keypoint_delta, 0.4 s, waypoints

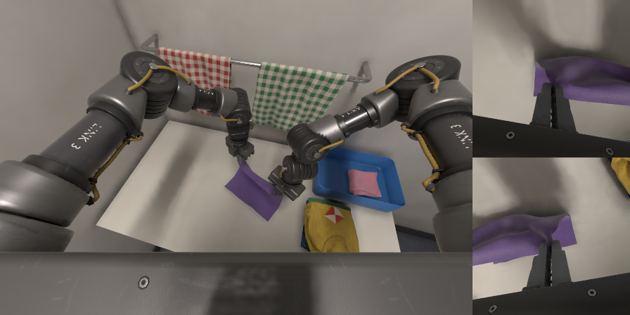R 157 618 259, -7 99 7, 69 10 -72, 4. L 20 619 401, 7 99 -8, 69 -10 -72, 4. Base. Head 0 56. Camera 758, 0 83 56, 100 0 0

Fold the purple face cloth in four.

R515513514502500498496499504 L514512515499501502506500495 B500500500
